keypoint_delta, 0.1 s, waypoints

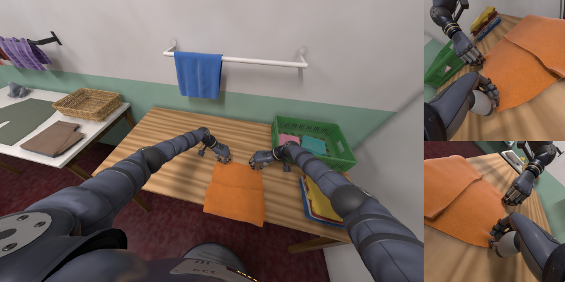R 254 698 422, -4 100 1, -97 -4 24, 7, tips 16 40 121, 21 61 124, 4 62 124, -12 61 122, -28 63 109. L 60 699 465, 4 100 0, -97 4 24, 2, tips 16 -43 120, 21 -59 124, 4 -60 124, -12 -60 122, -28 -62 110. Base. Head 14 48. Camera 714, 0 74 67, 100 0 0

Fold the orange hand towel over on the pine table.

R498503501494500501507501498t500507498i500494499m500497500r500497500l500497500 L502504500502499499494500501t500496499i500505499m500502500r500504499l500503500 B500500500 E499500
